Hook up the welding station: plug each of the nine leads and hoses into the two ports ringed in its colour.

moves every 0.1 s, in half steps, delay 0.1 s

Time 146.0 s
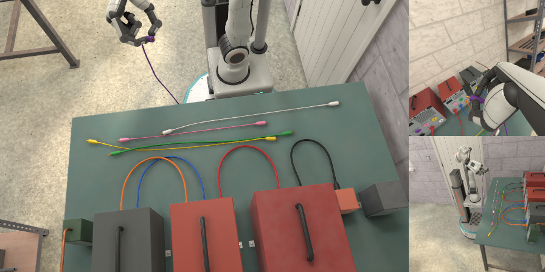C567 R448668399553565445428500431001t525550655i527580657m509564589r486561579l469559572e515691481

R568446437498520502500
R566448439498520502500
R563450443498518500500
R551458451498514500500
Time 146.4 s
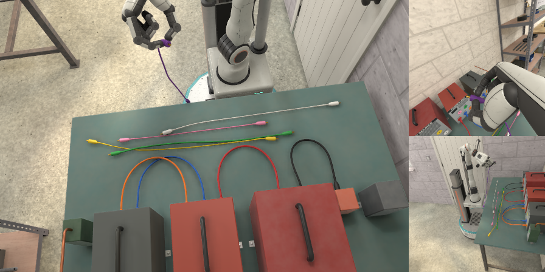C567 R464656383544565438418500442001t525550655i527580657m509564589r486561579l469559572e520691487

R537468464498510502500
R527476473498508502500
R517486484
hold
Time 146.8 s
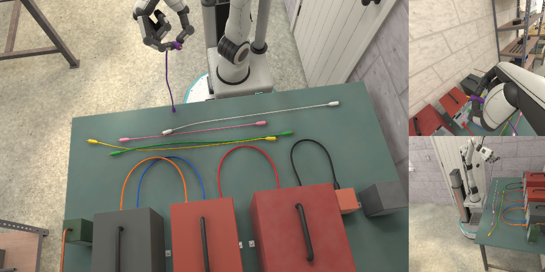C567 R470650377539565435415499447001t525550655i527580657m509564589r486561579l469559572e518691488

hold
R500500500
hold
hold
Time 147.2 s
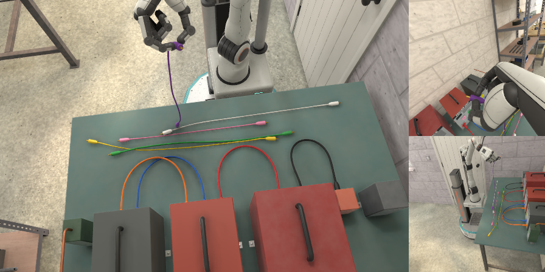C567 R470650377539565435415498447001t525550655i527580657m509564589r486561579l469559572e517691488

hold
hold
hold
hold
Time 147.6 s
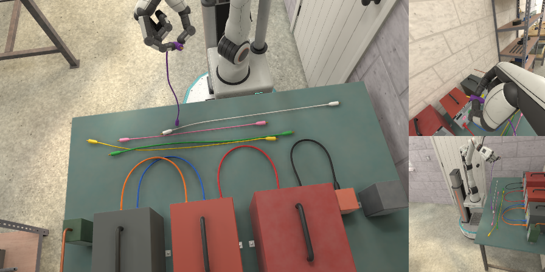C567 R470650377539565435415498447001t525550655i527580657m509564589r486561579l469559572e517691488

hold
hold
hold
hold
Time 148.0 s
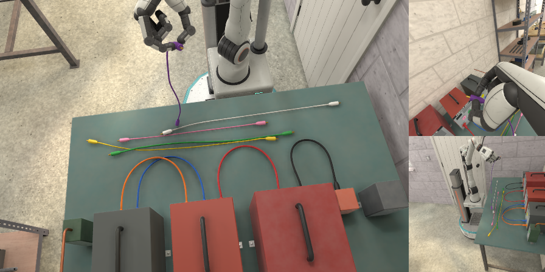C567 R470650377539565435415498447001t525550655i527580657m509564589r486561579l469559572e517691488

hold
hold
hold
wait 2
R518500496502500500500
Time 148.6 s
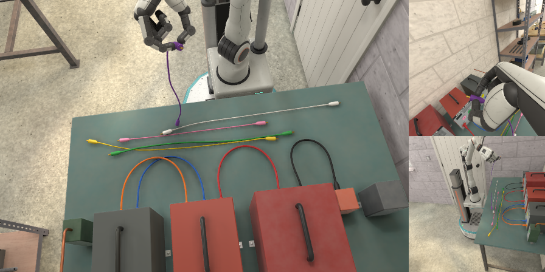C567 R470650377539565435415498447001t525550655i527580657m509564589r486561579l469559572e517691488

R539502490504500502500
R565502485507498505500
R581504482509498505500
R589504481511498505500
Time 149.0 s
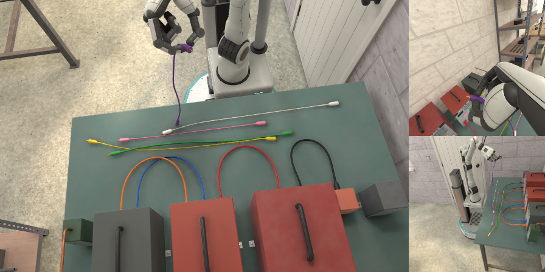C567 R480651375539568437415499447001t525550655i527580657m509564589r486561579l469559572e516692491

R589506483511496505500
R587508481509496505500
R589510481509496505500
R589514481508496503500
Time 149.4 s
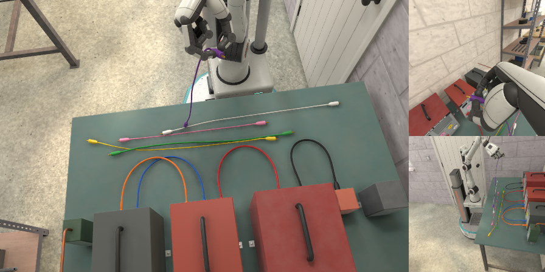C567 R499653371536573442416499446001t525550655i527580657m509564589r486561579l469559572e511691491

R593518481508496503500
R597522480508496501500
R599526480508496501500
R599530480508496501500
